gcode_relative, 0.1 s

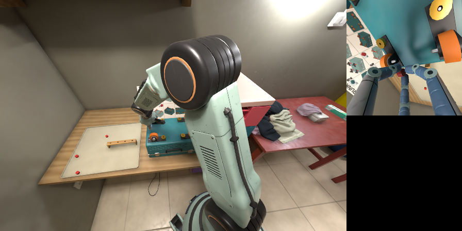R 518 -22 219, 36 -21 -91, 0 97 -23, 12, tips 0 -16 146, 9 5 144, -13 10 146. Base. Camera 38 160 757, 58 -44 -69, -60 -80 0

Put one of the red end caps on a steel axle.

G91 G1 X-1.4 Y-4.3 Z-7.6 A0.0 B0.0 C-0.5 S0.1
